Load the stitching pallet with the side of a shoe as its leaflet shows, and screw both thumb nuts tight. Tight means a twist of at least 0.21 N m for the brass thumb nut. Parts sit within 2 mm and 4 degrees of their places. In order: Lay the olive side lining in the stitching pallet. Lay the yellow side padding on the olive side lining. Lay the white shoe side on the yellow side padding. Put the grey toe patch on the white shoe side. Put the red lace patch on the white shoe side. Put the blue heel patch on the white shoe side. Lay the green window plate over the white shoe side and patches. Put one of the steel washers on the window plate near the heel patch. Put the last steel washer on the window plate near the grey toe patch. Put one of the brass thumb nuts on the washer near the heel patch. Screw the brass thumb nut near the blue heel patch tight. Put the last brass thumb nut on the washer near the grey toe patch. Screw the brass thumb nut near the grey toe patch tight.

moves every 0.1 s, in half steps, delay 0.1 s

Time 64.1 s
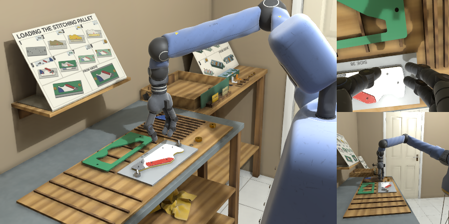C522 R487683641500600499578501563045t500465676i515533678m485533678e592569648

R505500587502594500500e505530513
R505502587502596500500e501530512
R507502587502594500500e499526511
R507500587502594500500
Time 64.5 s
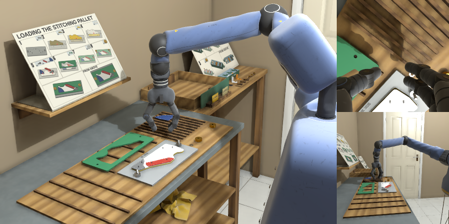C522 R488684661500600499600500495045t500465676i515533678m485533678e595575651

R507502587504596499500
R505502587503596497500
R505500585501594498500e475510500
R505500587502594500500e476498496
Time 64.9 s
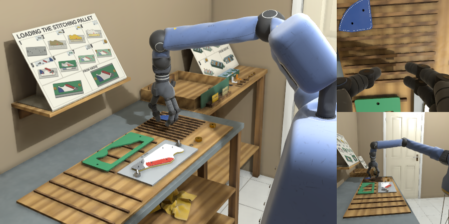C522 R489685681500600499570499429045t500465676i515533678m485533678e594581653

R507498585504594501500e476514502
R507500585502592500500e470526503
R506502581502586500500
R505500569504574499500
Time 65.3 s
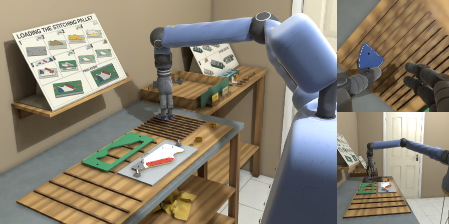C522 R491685701500600498506498400045t500465676i515533678m485533678e589582653

R504498550504560499500
R502496534502542500500
R501496522502526500500
R500496508502512500500
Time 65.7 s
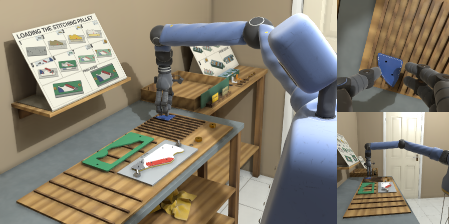C522 R491686712500600499466499406045t500465676i515533678m485533678e583587653

hold
hold
R503510495
R503524495
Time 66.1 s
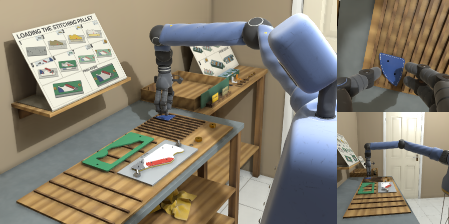C522 R491686712500600500463500407045t500465676i515533678m485533678e583587653

R503524495500498502500
R501516496
R501508496
R499506496t500504500i500495500m500496500
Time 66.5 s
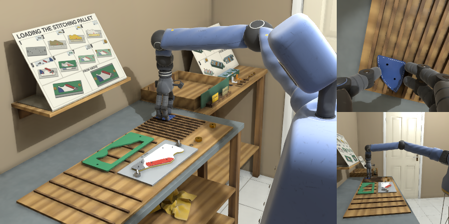C522 R492692712500600500464500407045t500465676i515533678m485533678e584590654

R500504498t500505500m500495500
R501500498t500505500i500495500
Rt500499500i500494500m500495500
Rm500495500
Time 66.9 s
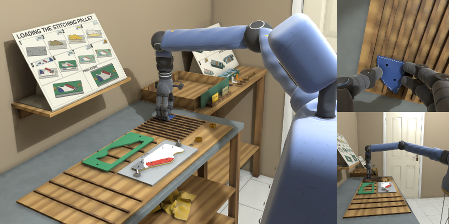C522 R491692712499600500464500407038t500468677i515529678m485528678e584591654

Ri500499500m500495500
R501500498m500495500
Rt500503499i500497499m500499499
Rt500507498i500494498m500496498
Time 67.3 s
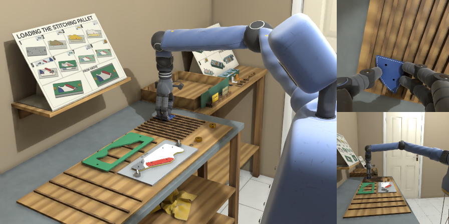C522 R491692712499600500464499407037t500467677i515528678m485525678e584591654

Ri500493498
R501496498t500504499i500494498m500498499
R501490498t500504500i500494499e487496497
R501474498502498500500t500505499m500497499
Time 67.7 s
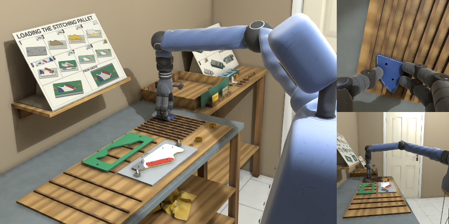C522 R491692712499600500464499407034t500469676i515528678m485524677e584591654

R500458490502494500500t500506499i500494499m500497500
R501452465500476500500t500507498i500493498m500496499
R500456442500456500500t500508498i500492498m500495499e514460490
R499468430500438500500e515450486
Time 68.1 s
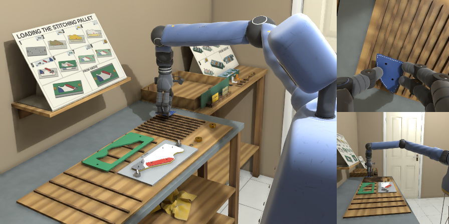C522 R492685707499600500476500403034t500469676i515527678m485524678e586586653

R500484426500424498500e516466490
R502496425500416498500e517478494
R502498427498416500500e516482496
R500496428498416500500
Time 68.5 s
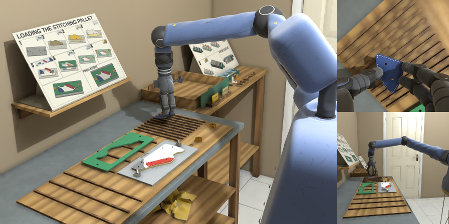C522 R492682692500600501534501406034t500469676i515527678m485523678e592576651

R502496425498416500500e513496501
R502496425500416500500
R502498427500416500500
R500496428498416499500
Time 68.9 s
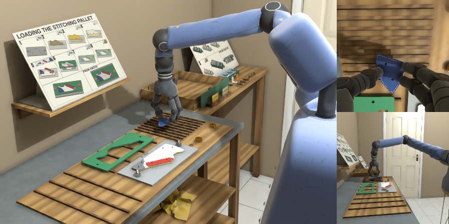C522 R492682676500600501584501446034t500469676i515527678m485523678e596573650

R500496426498416499500e498482492
R500498426498418500500e500480490
R500496428498418500500
R502496427498416499500
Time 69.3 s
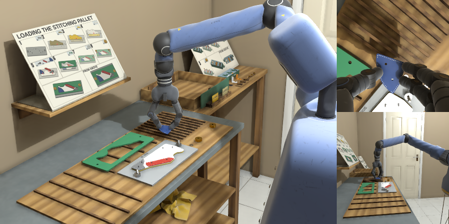C522 R492682660500600501600500508034t500469676i515527678m485523678e597568648

R500496426498414499500
R500498426498416500500
R501498430498420500500
R501498440500428500500
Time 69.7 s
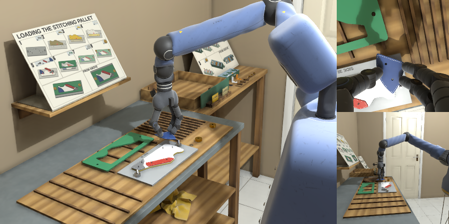C522 R492683644501600501575499567034t500469676i515527678m485523678e597564646

R502498450500440500500
R501500465498456499500e496516509
R500500477498472499500e500532516
R501500487498488500500e501526512
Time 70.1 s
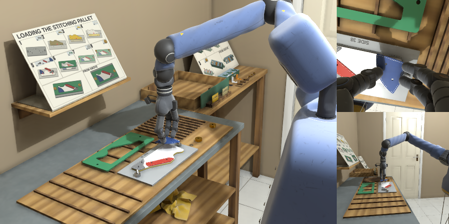C522 R492683635501600501541499591034t500469676i515527678m485523678e595563645

R500498494500496500500
hold
hold
R504510499498494500500
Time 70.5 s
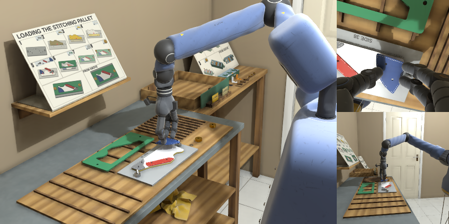C522 R492683634501600501538499593034t500469676i515527678m485523678e595565646

R506524500498486500500
R504522501500490500500
R501514498
R499510496
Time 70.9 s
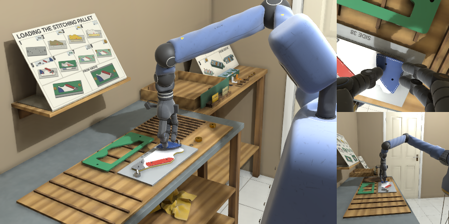C522 R493688634501600500532500595034t500469676i515527678m485523678e596567647

R499510496
hold
R501498498
hold
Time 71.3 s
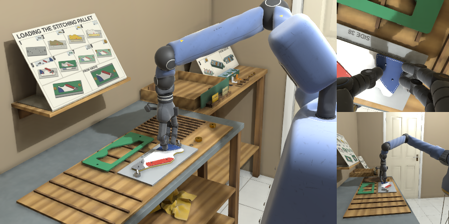C522 R493690634501600500532500595034t500469676i515527678m485523678e595569648

hold
R500498498
Rt500505498i500496498m500499499
Rt500500499i500502499m500505500
R501498498t500497500i500505499m500509500
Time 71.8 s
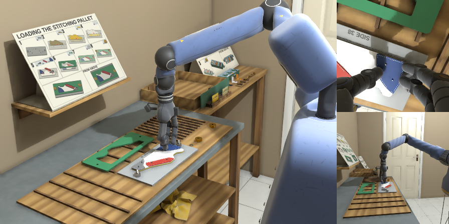C522 R493690634501600500532500595034t500469676i515527678m485524677e595569648

Rt500496501i500506500m500509501
hold
R499492496
R497472497i500501500
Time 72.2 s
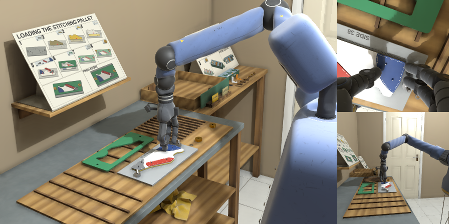C522 R493690634501600500532500595045t500466677i515533678m485533678e595569648

R491454498500510500500t500496500i500504500m500504500
R465458499500542500500t500488500i500512500m500513500e473486490
R435474498502574500500t500480500i500520500m500520500e442496490
R419492498502590500500t500475500i500525500m500525500e424512492
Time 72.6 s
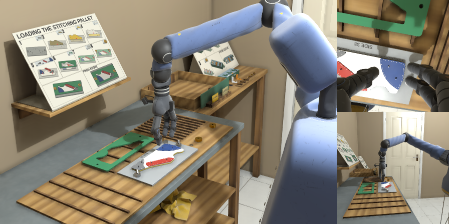C522 R487682634500600500552500586060t500458677i515540678m485540678e593566647

R415502499500594500500i500519500m500519500e422520493
R415506499500596502500e422526493
R415506499502598501500e421530491
R415504499502596501500e423532488
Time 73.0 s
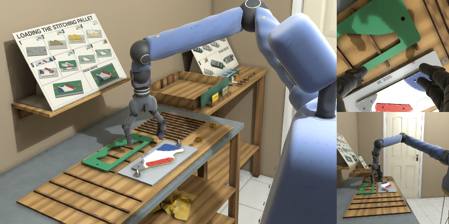C522 R468683634501600500596499529103t500437677i515562678m485562679e576569644

R417504498500594502500t500499500e424532486
R429504497500582502500e435526486
R442502498502566501500e443504477
R458500498502548501500e457494478
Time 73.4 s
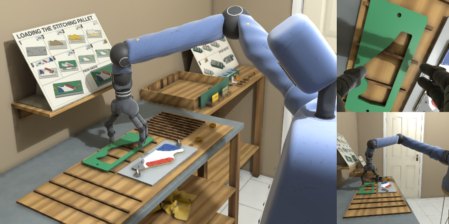C522 R451685634501600499593499463104t500436677i515563678m485563679e559574641

R475496498500530502500e475502490
R489498499500516502500
R498498499
hold
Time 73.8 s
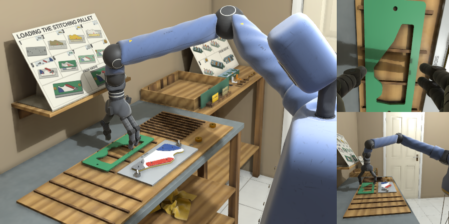C522 R446685635500600500583500445105t500436677i515563678m485563679e553573637

hold
R501510498
R501524498
R501524498
R501516498
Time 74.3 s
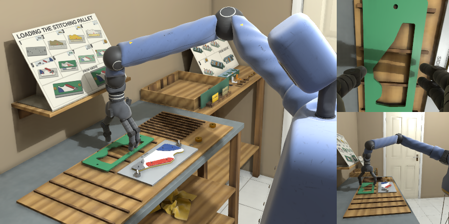C522 R446688634500600500584500445105t500436677i515563678m485563679e553575638

R501510498
R501508498t500505500i500496500m500497500
R501504498i500495500m500496500
R500500498i500495500
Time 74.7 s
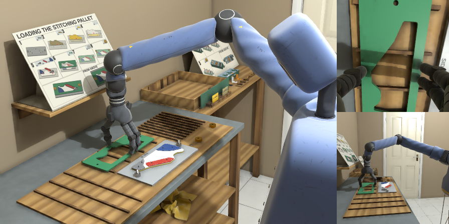C522 R446692635500600500584500445103t500437677i515562678m485562678e552577639

R500500498t500499500i500495500m500496500
Rt500498500i500495500m500496500
Ri500499500m500495500
Rm500495500
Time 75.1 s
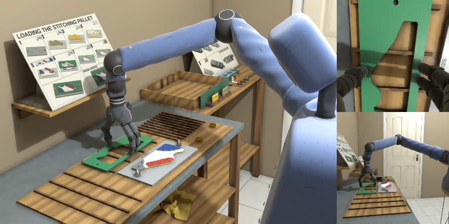C522 R446692635500600500584500445099t500438677i515558678m485560678e552577639

Rm500495500
Rm500495500
Rt500509500i500494500m500494500
Rt500517499i500487500m500488500
Rt500524498i500482499m500483499
R501496498t500523499
R501490498t500522499i500483500
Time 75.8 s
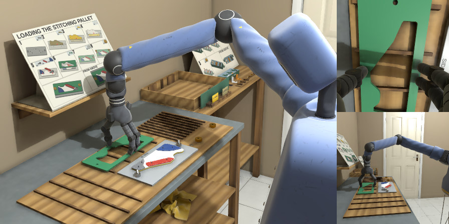C522 R446692635500600500584500445097t500438677i515558678m485558678e552577639

R503474495m500484500
R506456492500506500500t500521499
R524446482500522500500
R541446473500540500500i500484499m500484499e535468501
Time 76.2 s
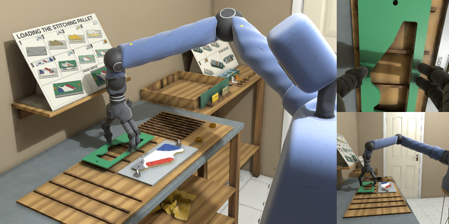C522 R447687634500600500583500444097t500438677i515558678m485558678e554575638

R543462473500554500500e534464498
R537478474500562500500e528486505
R532492478500566498500e520510514
R528496481500566498500e517502508
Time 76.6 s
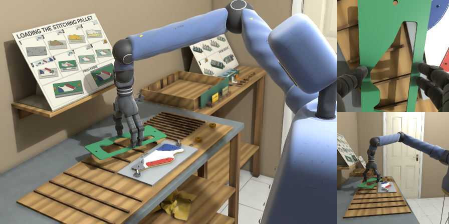C522 R455680629499600500555501416097t500438677i515558678m485558678e562569639

R530498480500568498500e517490502
R530494478500568500500e520498505
R530494478500566500500e522512513
R530498480500566500500e520512514
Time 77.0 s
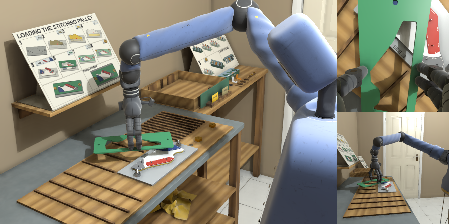C522 R462680625500600500505501400097t500438677i515558678m485558678e567568641

R530498480500566500500e517490502
R530496478500566498500e516488500
R529494476500566498500e518504508
R528496481500568500500e520516514
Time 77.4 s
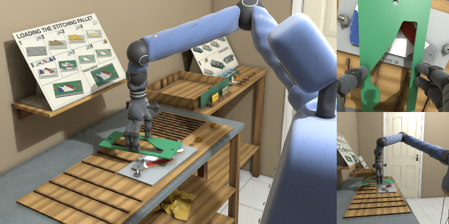C522 R468680621500600501455501411097t500438677i515558678m485558678e572567642

R531498482498568500500e522518515
R530496480498566500500e522498505
R530496478500566500500e517484496
R529494476500566498500e517494502
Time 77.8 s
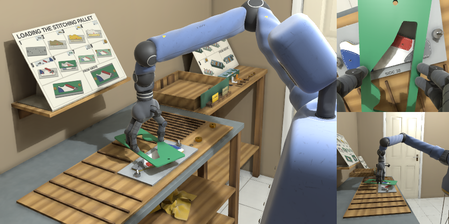C522 R475680617500600500416500446097t500438677i515558678m485558678e578568644

R530496480500566498500e519510510
R529498483500566500500e519514512
R530498480500566500500e519516512
R528494479500566500500e519514512
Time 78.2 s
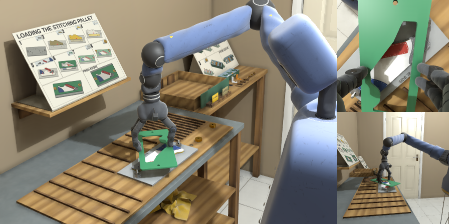C522 R481681613500600501400500495097t500438677i515558678m485558678e582568645

R528500479500566500500e519510510
R526504481500562498500e514488499
R519506485498546499500e511484495
R512504489498530500500
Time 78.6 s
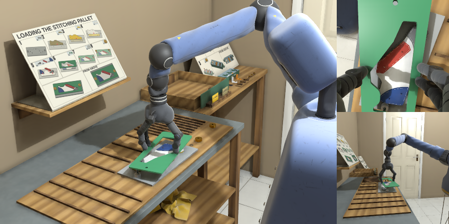C522 R487681609500600501410500544097t500438677i515558678m485558678e585567646

R507502494500514500500
hold
R501496498
hold
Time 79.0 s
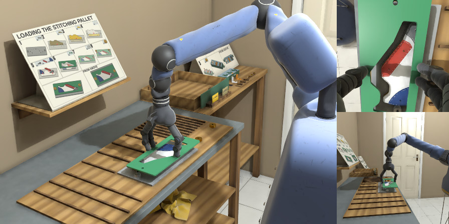C522 R489683608500600500417500556097t500438677i515558678m485558678e586567646

R500496500
R485498508
R473500515
R475502515
R484502508
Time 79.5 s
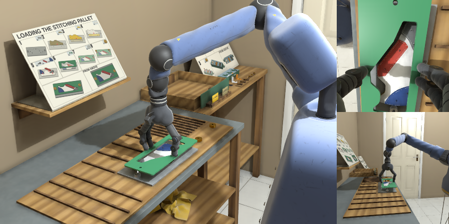C522 R486683610500600500417500556097t500438677i515558678m485558678e584567646

R494504501
R500508498
R500510498e499506502
R500510498e499506502
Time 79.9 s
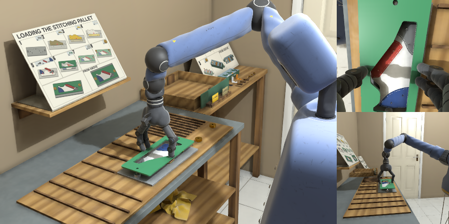C522 R484685611500600500417500556097t500438677i515558678m485558678e582569646

R501510498e499510504
R501508498e499510504
R501504498e499506502
hold
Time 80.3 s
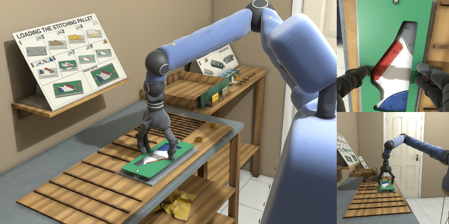C522 R484688612500600500417500556097t500438677i515558678m485558678e582570646

hold
R501496498
R502494500
R500494498
R498496499
R497496497
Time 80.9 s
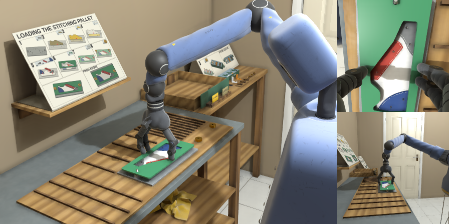C522 R484688612500600500417500556097t500438677i515558678m485558678e582570646

R500496494
hold
R503496497
R504496499
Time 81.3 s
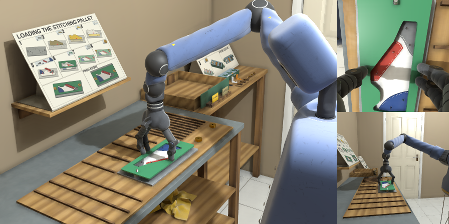C522 R483688611500600500417500556097t500438677i515558678m485558678e581570646

R502496501
R500496500
R498496499
hold
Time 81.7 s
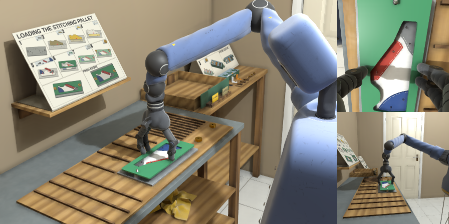C522 R484688612500600500417500556097t500438677i515558678m485558678e582570646

R499498496
R501498496
hold
hold
R501498498t500518499i500485499m500485499
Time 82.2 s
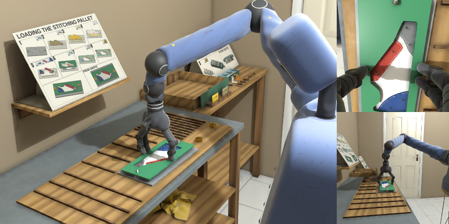C522 R483689612500600500417500556097t500438677i515558678m485558678e581570646

Rt500512502i500491501m500492501
Rt500497504i500507503m500507503
Rt500479503i500518503m500518503
Rt500471499i500532499m500532499
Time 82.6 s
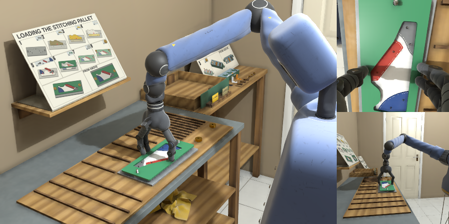C522 R484688612500600500417500556100t500438680i515560681m485560681e581570646

Rt500478497m500525497
Rt500490498i500515497m500515497
Rt500495498i500505498
Rt500495498
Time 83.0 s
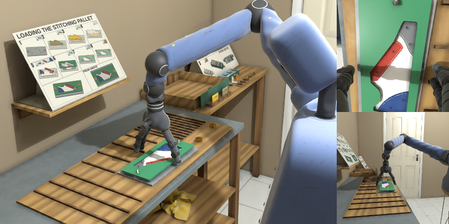C522 R484689612500600500417500556152t500410678i515590679m485590679e581570646

R501492498t500497499
R500474498t500499500
R500456506500502502500t500501500
R499456537503500503500e527488501
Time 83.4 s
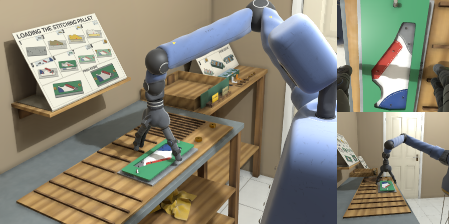C522 R483685612500600500417500556152t500407677i515591678m485591678e582569646

R500470574503498505500e536496505
R499486593503498505500e538508511
R500494599506500507500e536516514
R499496601508500508500e534518514
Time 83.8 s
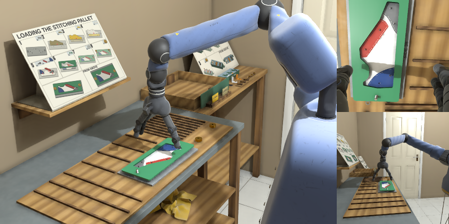C522 R483680629496600502417495556152t500408676i515591678m485591678e590568647

R499496601508498508500e532518513
R498498599506498507500e525518510
R497500596506498507500e523520511
R499510579506500507500e517522510
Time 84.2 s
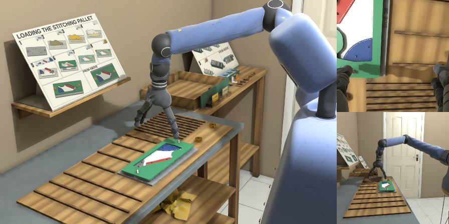C522 R482680652490599505417489554152t500408676i515591678m485591678e597571649

R501518560505500505500
R501520537505500503500
R500516516505500503500
R499508504
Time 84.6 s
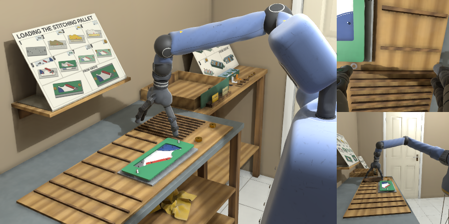C522 R482685664488599508417486554152t500408676i515591678m485591678e599575651

hold
hold
hold
R505512495
R507526494e503530512
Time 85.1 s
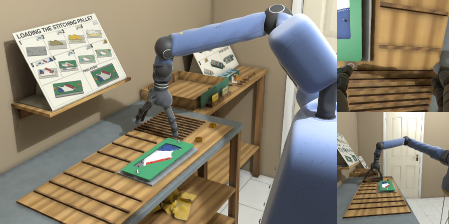C522 R482686664487599509417484554152t500408676i515591678m485591678e600576652

R505526497e501538514
R503516495e501532512
R506508492
R512502489
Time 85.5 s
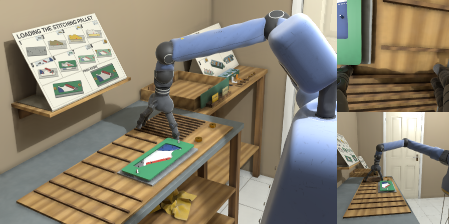C522 R483691664487599509417485554152t500408676i515591678m485591678e600581654

R517500487
R521500486
R522500488
R523500492
